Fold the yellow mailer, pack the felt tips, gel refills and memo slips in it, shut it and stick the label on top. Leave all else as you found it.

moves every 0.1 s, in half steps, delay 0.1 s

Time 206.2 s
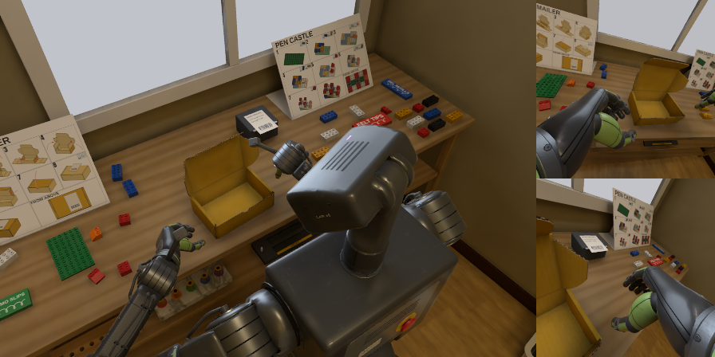C548 R513737482484596523544486589064t515507625i521586625m504586625r487587622l473589609e569735423 L452727408555564554571500429030t515476625i521430625m504431626r487430622l472428609e420698291

R551488525492534507500
R549488526494534506500
R549488528494536506500e477494499
R547488527494536508500e455500485
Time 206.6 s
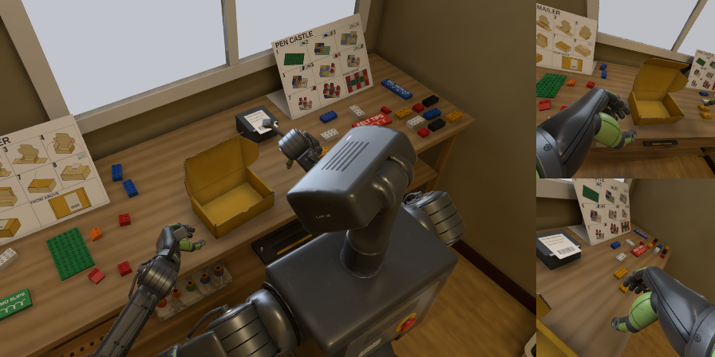C548 R523735488484596522566494575064t515507625i521586625m504586625r487587622l473589609e568734425 L452727408555564554571500429030t515476625i521430625m504431626r487430622l472428609e420698291

R541490522494532506500e447498480
R527494512497520503500e465496489
hold
hold
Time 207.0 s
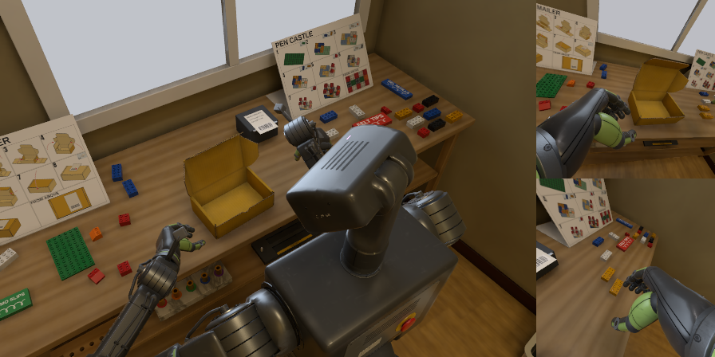C548 R530733492484596521579500561064t515507625i521586625m504586625r487587622l473589609e559733422 L452727408555564554571500429030t515476625i521430625m504431626r487430622l472428609e420698291

R502498499
R502498499500500500500
B501496500
B502490500
B503483500
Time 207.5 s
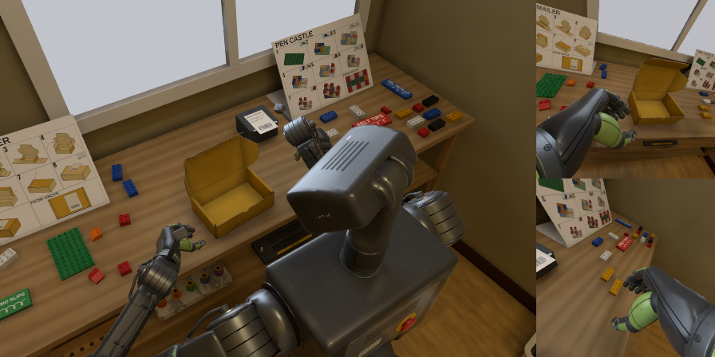C548 R530733492485596521579499561064t515507625i521586625m504586625r487587622l473589609e559733422 L452727408555564554571500429030t515476625i521430625m504431626r487430622l472428609e420698292

B505476500
B506468500
B507462500
B509456500
